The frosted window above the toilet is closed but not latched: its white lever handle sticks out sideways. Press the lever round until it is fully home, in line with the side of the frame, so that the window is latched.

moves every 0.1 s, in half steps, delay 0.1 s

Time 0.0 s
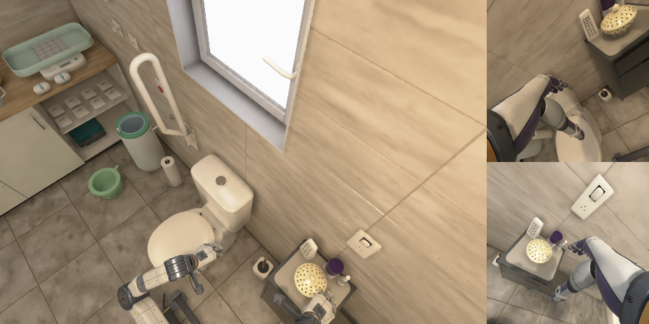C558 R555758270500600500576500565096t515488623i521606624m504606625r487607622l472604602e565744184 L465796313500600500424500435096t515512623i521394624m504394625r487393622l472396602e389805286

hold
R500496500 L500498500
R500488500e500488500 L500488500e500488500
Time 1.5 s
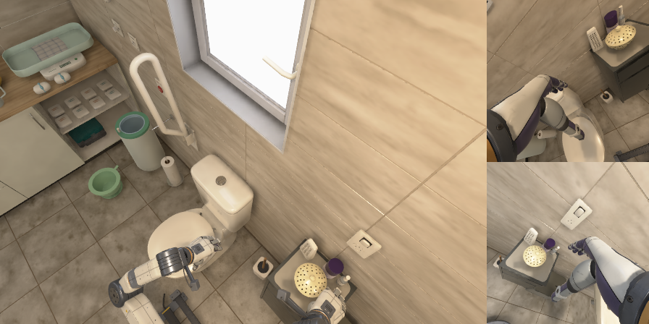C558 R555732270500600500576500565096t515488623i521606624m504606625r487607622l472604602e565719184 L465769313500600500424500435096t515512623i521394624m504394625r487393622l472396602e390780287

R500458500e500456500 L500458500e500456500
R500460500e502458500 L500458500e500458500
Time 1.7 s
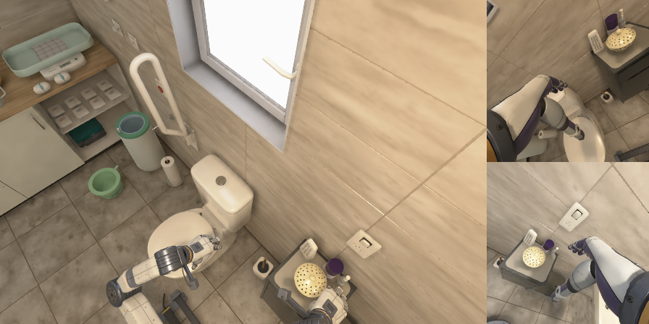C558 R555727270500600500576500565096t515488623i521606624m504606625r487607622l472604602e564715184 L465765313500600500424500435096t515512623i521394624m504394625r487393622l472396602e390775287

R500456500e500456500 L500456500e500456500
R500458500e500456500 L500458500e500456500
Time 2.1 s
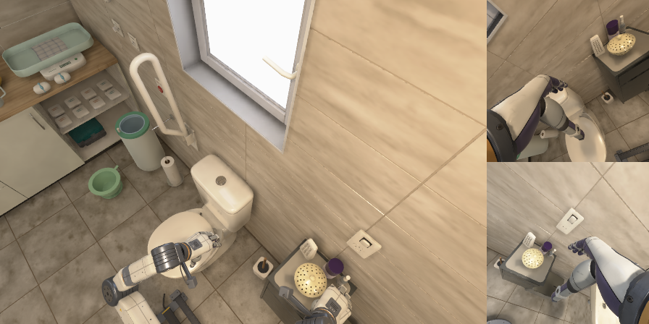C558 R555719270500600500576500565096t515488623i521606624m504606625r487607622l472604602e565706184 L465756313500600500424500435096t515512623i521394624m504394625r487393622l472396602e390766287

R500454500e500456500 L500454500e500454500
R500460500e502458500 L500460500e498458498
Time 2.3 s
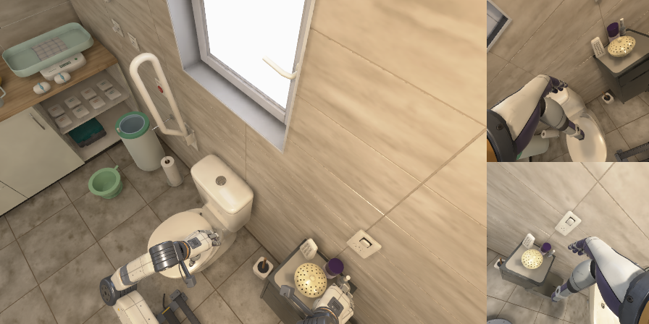C558 R555714270500600500576500565096t515488623i521606624m504606625r487607622l472604602e564701184 L465751313500600500424500435096t515512623i521394624m504394625r487393622l472396602e390762287

R500470500e508462499 L500470500e496464494
R500482500e506474500 L500482500e496478494
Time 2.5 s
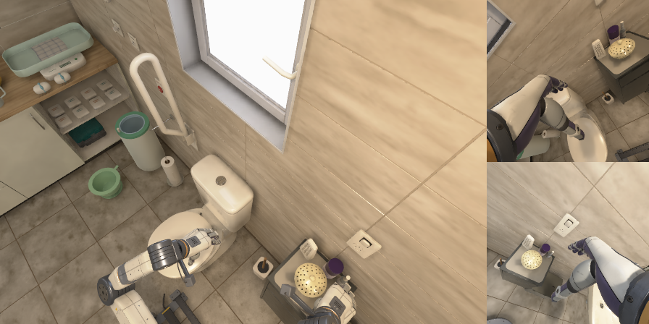C558 R555710270500600500576500565096t515488623i521606624m504606625r487607622l472604602e565697184 L465748313500600500424500435096t515512623i521394624m504394625r487393622l472396602e390758287

hold
L500500500
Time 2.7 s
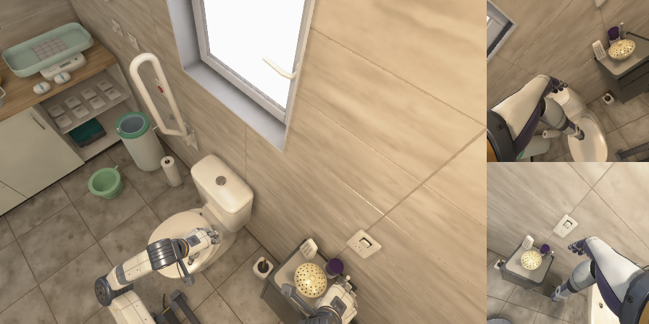C558 R555710270500600500576500565096t515488623i521606624m504606625r487607622l472604602e566696183 L465747313500600500424500435096t515512623i521394624m504394625r487393622l472396602e389757286

hold
hold
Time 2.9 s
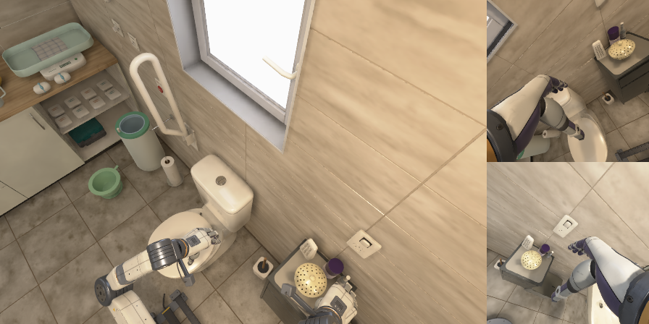C558 R555710270500600500576500565096t515488623i521606624m504606625r487607622l472604602e566696183 L465747313500600500424500435096t515512623i521394624m504394625r487393622l472396602e389757286

hold
B500501499
B500507494
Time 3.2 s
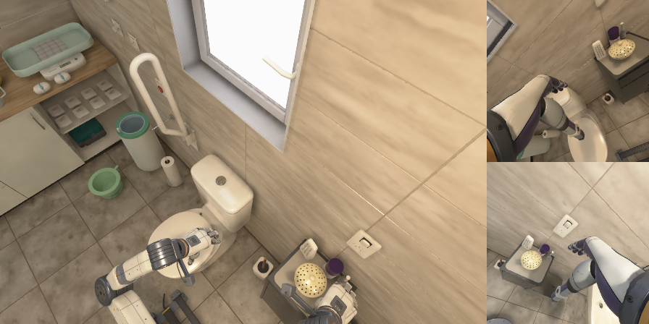C558 R555710270500600500576500565096t515488623i521606624m504606625r487607622l472604602e565696183 L465747313500600500424500435096t515512623i521394624m504394625r487393622l472396602e389757287

B499517487
B499528479
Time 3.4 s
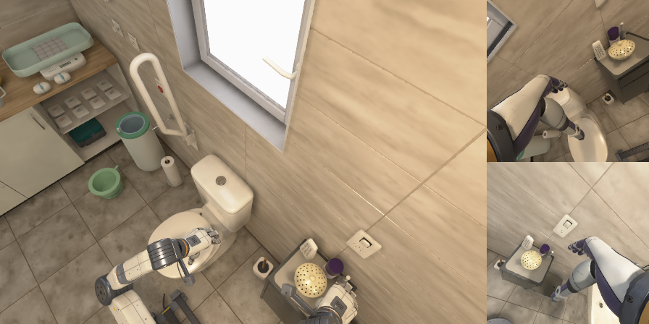C558 R555709270500600500577500564096t515488623i521606624m504606625r487607622l472604602e564696184 L466747314500600500423500436096t515512623i521394624m504394625r487393622l472396602e389757290

B498537472
B497546465
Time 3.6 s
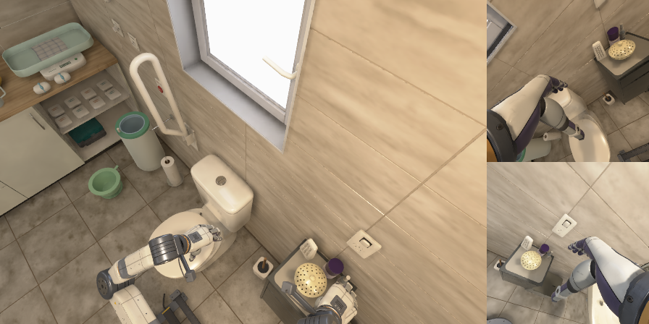C558 R554709271500600500579500561096t515488623i521606624m504606625r487607622l472604602e559696186 L467747319500600500421500439096t515512623i521394624m504394625r487393622l472396602e389757299

B495552460
B493558456
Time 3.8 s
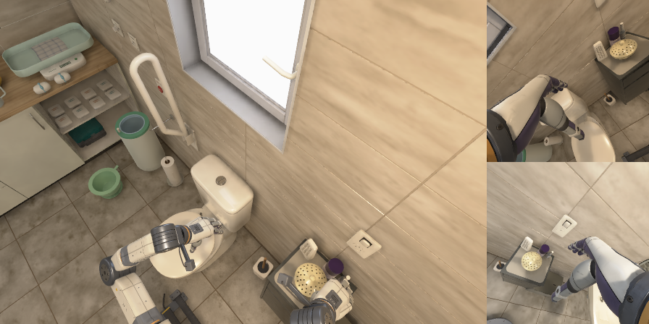C558 R552709275500600500582500557096t515488623i521606624m504606625r487607622l472604602e552696188 L467747327500600500418500443096t515512623i521394624m504394625r487393622l472396602e389757311

B491564452
B487567449
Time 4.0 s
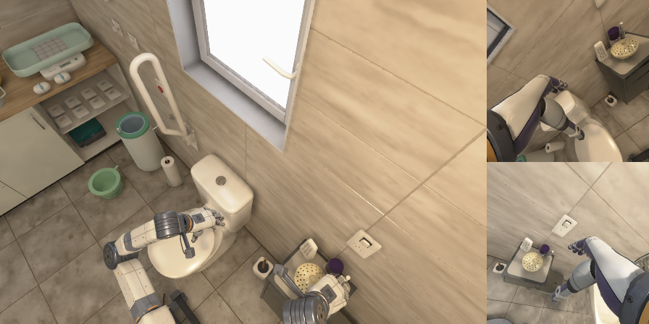C558 R549709277500600500586500551096t515488623i521606624m504606625r487607622l472604602e543696192 L469747335500600500414500449096t515512623i521394624m504394625r487393622l472396602e389757326

B484567448
B483566449
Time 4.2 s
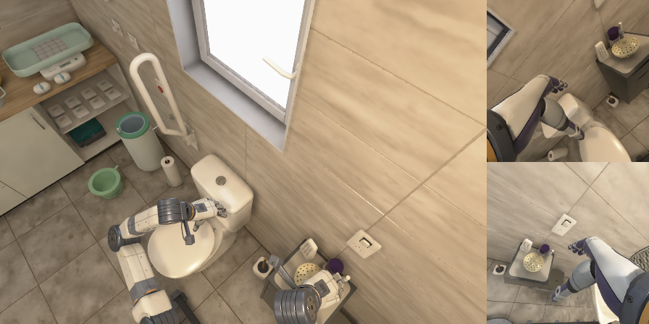C558 R545710281500600500590500545096t515488623i521606624m504606625r487607622l472604602e532696195 L469747345500600500410500456096t515512623i521394624m504394625r487393622l472396602e389757340

B481564450
B479559453
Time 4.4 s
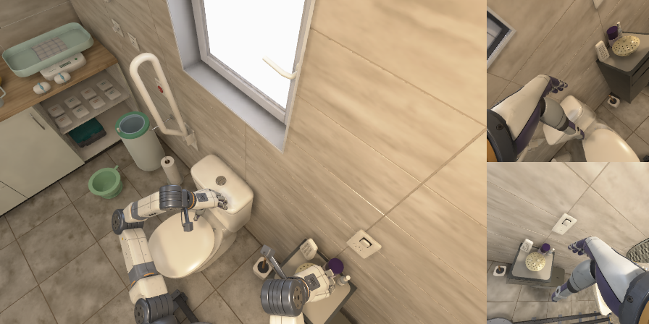C558 R540709283500600500593500538096t515488623i521606624m504606625r487607622l472604602e521696199 L470747353500600500407500463096t515512623i521394624m504394625r487393622l472396602e389757355

B479554456
B479548460
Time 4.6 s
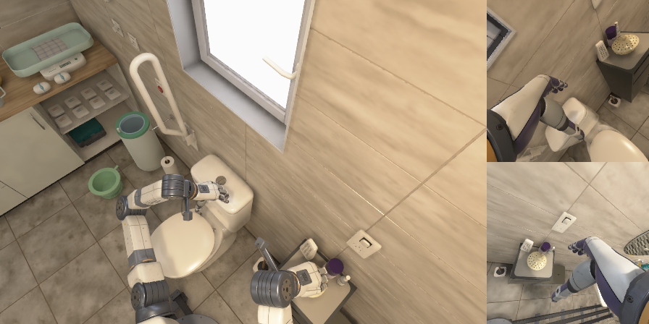C558 R536710286500600500595500531096t515488623i521606624m504606625r487607622l472604602e511696202 L470747360500600500405500469096t515512623i521394624m504394625r487393622l472396602e390757366

B481539467
B485531473
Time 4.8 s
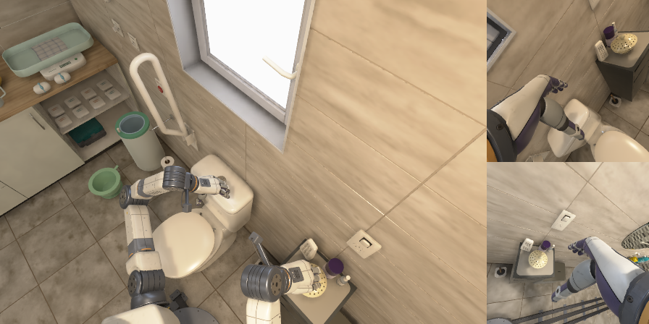C558 R532709287500600500597500526096t515488623i521606624m504606625r487607622l472604602e503696205 L470747365500600500403500475096t515512623i521394624m504394625r487393622l472396602e391757375

B488523480
B492513488
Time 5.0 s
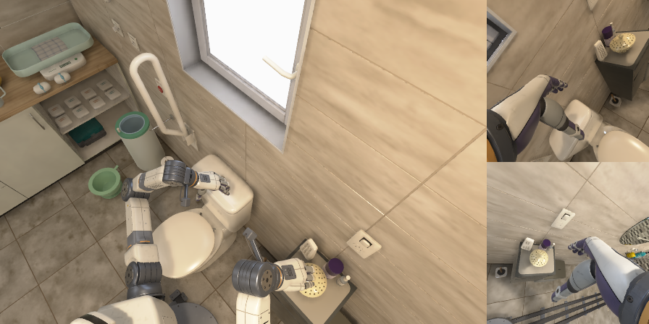C558 R529709288500600500598500522096t515488623i521606624m504606625r487607622l472604602e498696206 L470747368500600500402500478096t515512623i521394624m504394625r487393622l472396602e391757380

hold
hold
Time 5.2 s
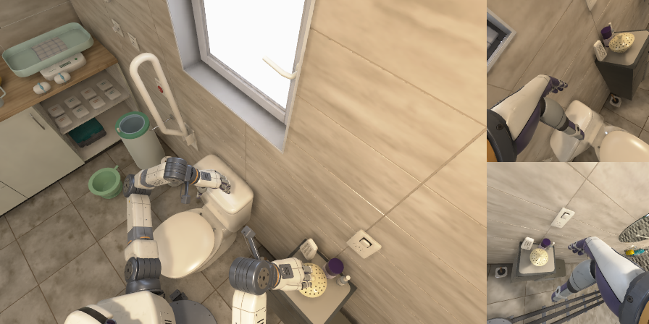C558 R528709288500600500598500520096t515488623i521606624m504606625r487607622l472604602e496696207 L471747369500600500402500480096t515512623i521394624m504394625r487393622l472396602e391757381

hold
hold
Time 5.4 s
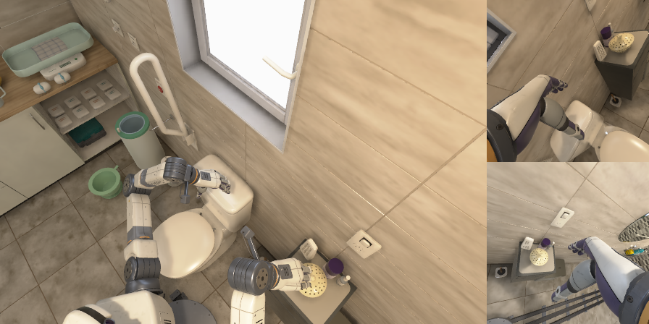C558 R528709287500600500598500521096t515488623i521606624m504606625r487607622l472604602e497696206 L471747368500600500402500480096t515512623i521394624m504394625r487393622l472396602e391757381

hold
hold
